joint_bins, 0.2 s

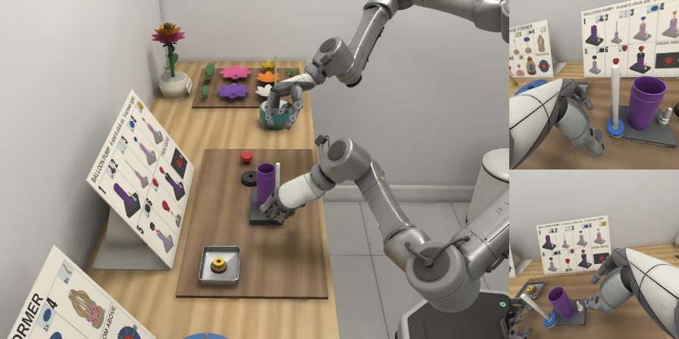R joints 73 64 -95 114 15 -32 139, 677 -113 208, 12 66 -74, 98 -18 -1, 16, tips 15 28 134, 17 73 135, 7 47 80, -11 43 72. L joints 40 35 -62 110 8 -85 117, 653 96 80, 24 -33 -91, -81 -58 0, 28, tips 15 -20 122, 17 -81 124, 7 -47 80, -11 -43 71. Torso joints 721. Base. Camera 569 1084 906, 12 -81 -58, -99 -14 -2

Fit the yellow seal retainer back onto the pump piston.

127 128 128 127 127 128 128 40 128 128 128 128 128 128 128 128 128 128 128 128 128 136 137 117 136 138 126 55 129 126 128 129 129 128 128 128 128 128 128 128 129 128 128 128
